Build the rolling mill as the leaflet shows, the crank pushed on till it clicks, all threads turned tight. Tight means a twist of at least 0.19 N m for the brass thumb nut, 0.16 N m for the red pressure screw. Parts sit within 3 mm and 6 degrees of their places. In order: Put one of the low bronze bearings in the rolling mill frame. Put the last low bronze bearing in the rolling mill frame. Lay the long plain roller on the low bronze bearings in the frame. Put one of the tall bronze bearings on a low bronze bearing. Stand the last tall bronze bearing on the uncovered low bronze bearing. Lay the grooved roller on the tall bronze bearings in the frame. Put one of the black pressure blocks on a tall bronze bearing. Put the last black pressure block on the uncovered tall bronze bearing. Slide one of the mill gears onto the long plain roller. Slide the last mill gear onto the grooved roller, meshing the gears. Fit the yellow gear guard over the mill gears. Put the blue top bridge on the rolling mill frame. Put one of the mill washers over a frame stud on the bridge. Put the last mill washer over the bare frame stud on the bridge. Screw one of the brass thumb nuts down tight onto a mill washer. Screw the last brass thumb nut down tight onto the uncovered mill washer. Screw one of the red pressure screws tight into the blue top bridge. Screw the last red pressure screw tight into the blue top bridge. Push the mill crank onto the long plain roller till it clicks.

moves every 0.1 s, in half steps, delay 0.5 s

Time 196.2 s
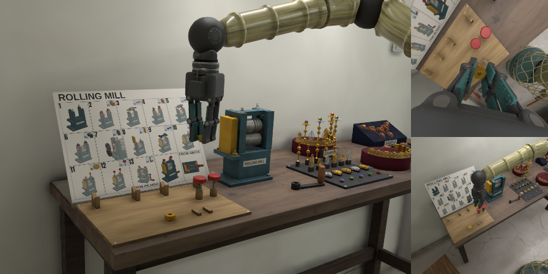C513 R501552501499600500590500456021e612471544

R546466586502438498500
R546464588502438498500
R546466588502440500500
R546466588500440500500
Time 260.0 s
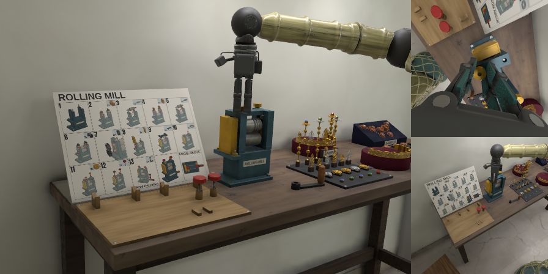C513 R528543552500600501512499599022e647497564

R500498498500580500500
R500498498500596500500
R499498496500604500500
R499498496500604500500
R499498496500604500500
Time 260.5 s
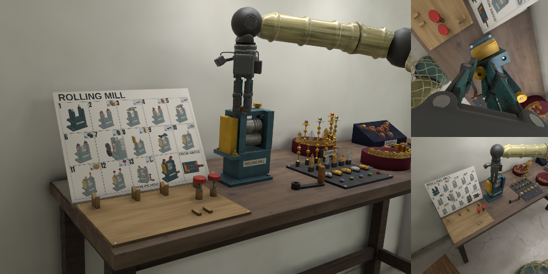C513 R528543552500600500526499597021e647497564

R499498496500604500500e500494498
R499498496500604500500
R499498496502604500500
R499498496502606500500
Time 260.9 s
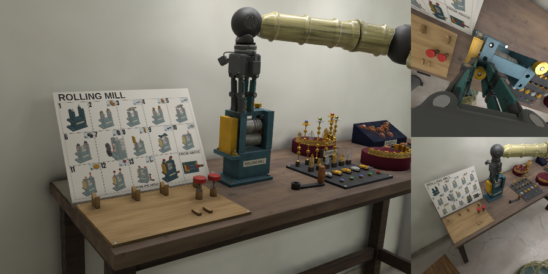C513 R528543552500600500583500556021e647494563

R499498496500606500500
R499498496500604500500e500494498
R499498496502604500500
R499498496500604500500
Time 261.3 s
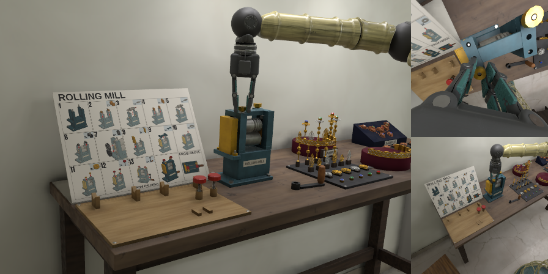C513 R528543552500600500596500472021e648492562

R499498496500604500500
R499498496502604500500
R499498496502604500500e499488496
R499498496500604500500
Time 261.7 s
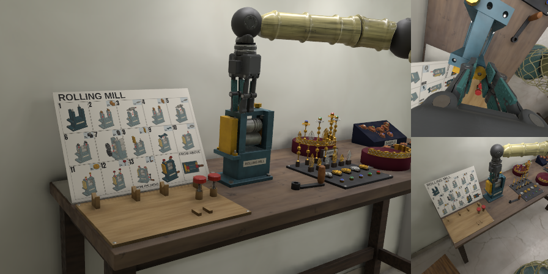C513 R528543552500600500556500417021e648490562

R499498496502606500500
R499498496502602500500
R499498496500586500500
R499498496500566500510e500494498
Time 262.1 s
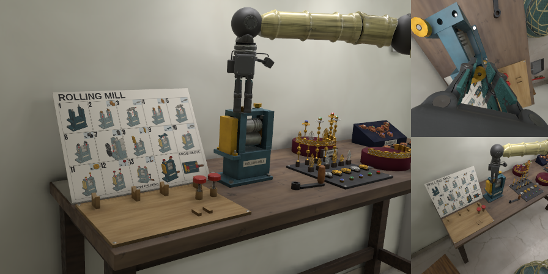C513 R528543552500600500482500402021e648487561

R499498496502538500500
hold
hold
hold
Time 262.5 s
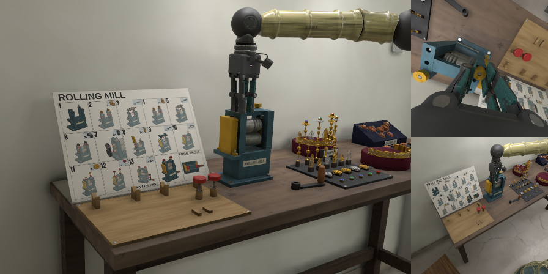C513 R528543552500600500419500441021e648484560

hold
hold
hold
R500500500500494500500
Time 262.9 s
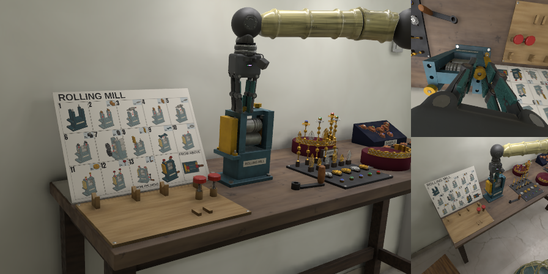C513 R528543552500600500407500462021e648483559

R500498500500470500500
R500498498500442500500
R500498498498418500500
R500500498498402500500
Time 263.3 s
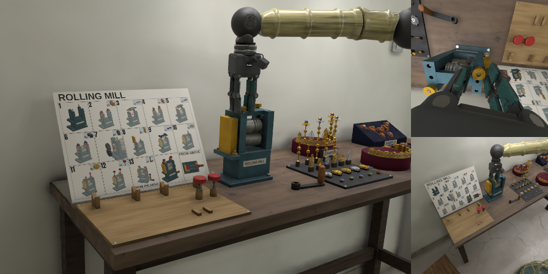C513 R528543551500600501408501462031e648483559

R500500500500396500500
R500500498500396500500e499520506
R500498498500396500500
R502500500500396500500
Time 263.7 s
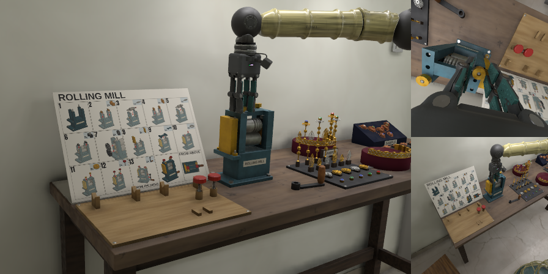C513 R528542551500600500429500429031e648484560

R500498500500396500500
R500500498500396500500
R500500498500396500500
R500500498500396500500
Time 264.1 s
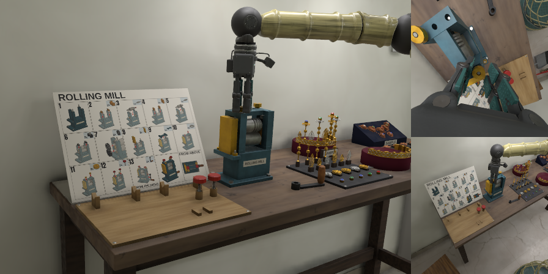C513 R528543551500600500490500401031e648487561

R500498498500394500500e497516505
R500498498500396498500
R500500498500396500500
R500500498500396500500
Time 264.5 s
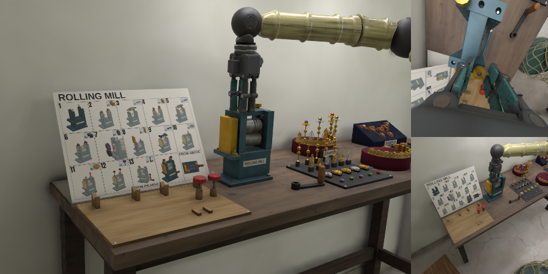C513 R528543551500600500563500422031e648490562

R502498498500396500500
R500498500500396500500
R500500500500396500500
R500500498500396500500e497516505
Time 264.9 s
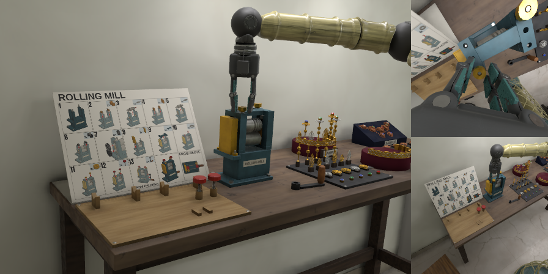C513 R528543551501600500599499489031e648492562

R500498498500400500500
R500500500500414498500
R500500498500436498468
R499498496500466500500
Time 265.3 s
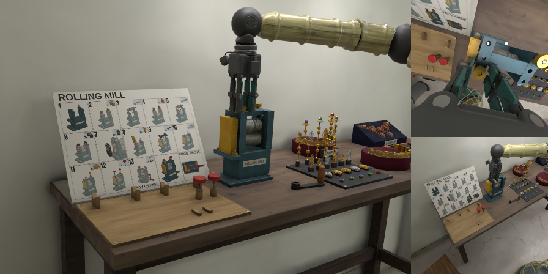C513 R528543551500600500578500562031e648494563

R500498498
hold
hold
hold
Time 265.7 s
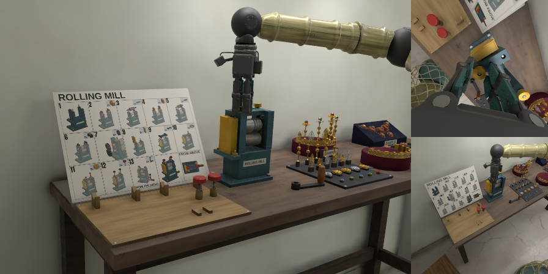C513 R528543551501600500516500599030e647497564

R500498498500528500500
R500498498500558500500
R499498496500582500500
R499498496500596500500
R499498496502602500500e500494498
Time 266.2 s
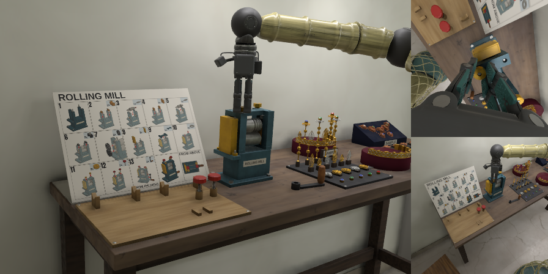C513 R528543552500600500512500599021e647497564

R499498496502604500500
R499498496500604500500
R499498496500604500500
R499498496502604500500
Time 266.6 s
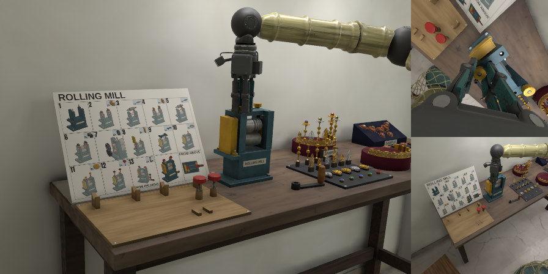C513 R528543552500600500548500588021e647496563

R499498496502606500500e500492498
R499498496500606500500
R499498496500604500500
R499498496500604500500
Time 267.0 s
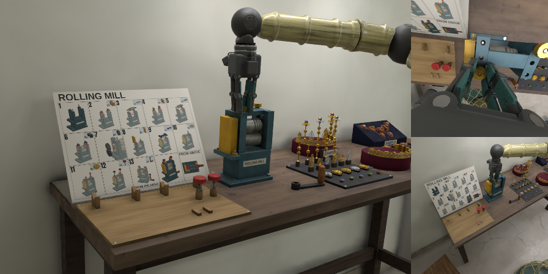C513 R528543552500600500598500520021e648493563

R499498496500604500500
R499498496500604500500
R499498496502604500500e499490496
R499498496502604500500
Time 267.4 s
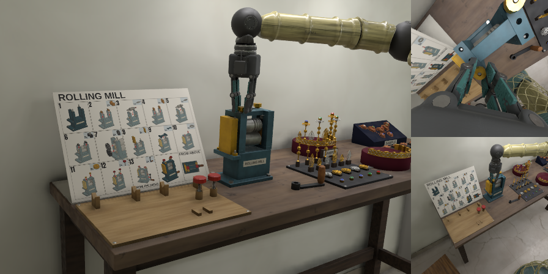C513 R528543552500600500583500445021e648491562

R499498496500604500500
R499498496500606500500
R499498496502606500500
R499498496502602500500e499490496
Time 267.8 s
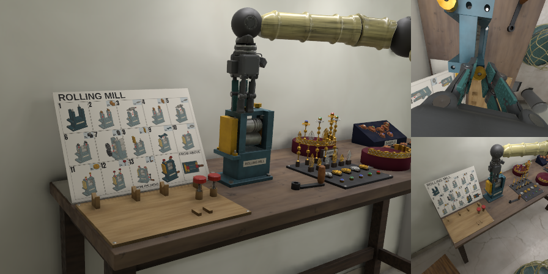C513 R528543552500600500530500405021e648489561

R499498496502586500500
R499498496502566500510
R499498496500536500500
R499498496500512500500
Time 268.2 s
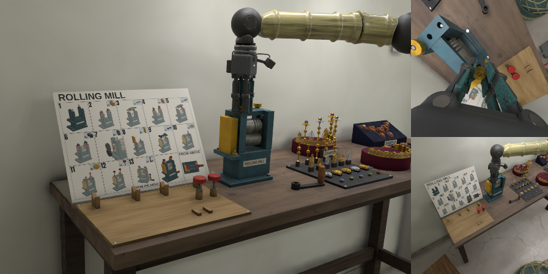C513 R528543552500600500454500411021e648486560

hold
R500498500502494500500
R500498500502470500500
R500498498500442500500
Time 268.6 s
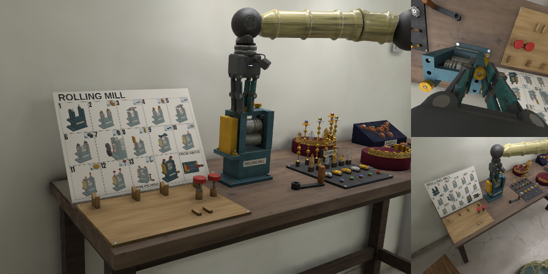C513 R528543552500600500410500457023e648484560

R500500498500418500500
R500500500500402500500
R500500498500396498500
R500498498500396500500e497518507
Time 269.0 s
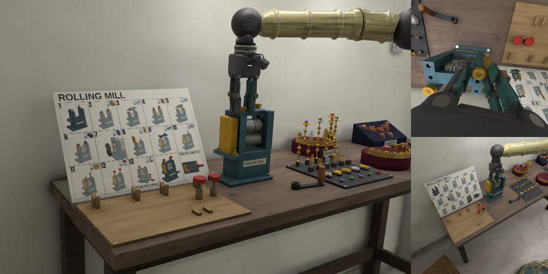C513 R528543551500600500408500460031e648484560

R500500498500396500500
R502500500498396500500
R500498500498396500500
R500498498500396500500
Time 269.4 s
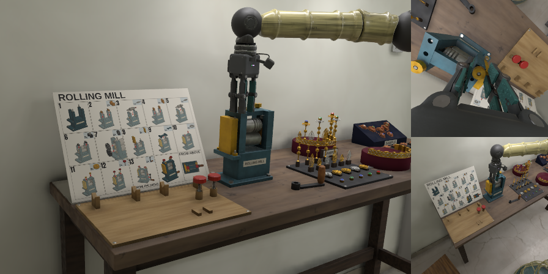C513 R528543551500600500444501417031e648485560

R500500498500396500500
R500500498500396500500e497516505
R500500498500394500500
R500500498500396500500
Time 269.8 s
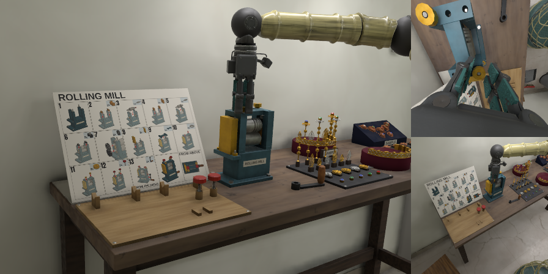C513 R528543551500600500519500402031e648489561

R500498498500396500500
R500498498500396500500
R500500500500394500500
R500500500500396500500e499516504
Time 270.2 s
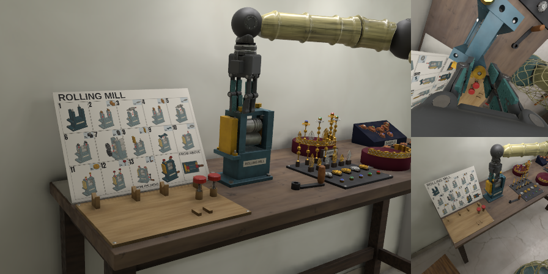C513 R528543551500600500588500452031e648492562

R502500498500396500500
R500498498500396500500
R500498498500400500500
R500498498500414500500
